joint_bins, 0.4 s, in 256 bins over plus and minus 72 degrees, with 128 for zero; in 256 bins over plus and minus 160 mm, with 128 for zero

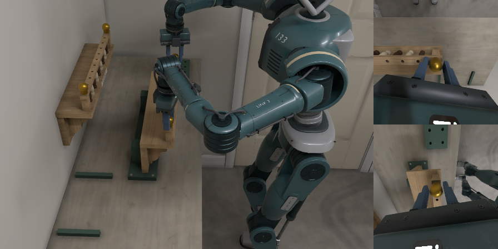R joints 75 53 -73 105 82 -97 130, 453 -248 238, 0 -1 -100, -98 -18 0, 36. L joints 83 38 -84 103 85 -94 -128, 451 143 238, 0 0 -100, 22 98 0, 37. Torso joints 484. Base. Camera 376 1170 1094, 1 -77 -64, -100 -3 2

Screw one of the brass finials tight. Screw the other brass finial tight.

131 129 124 128 130 130 47 83 126 128 131 128 127 126 196 85 128 128 128 128
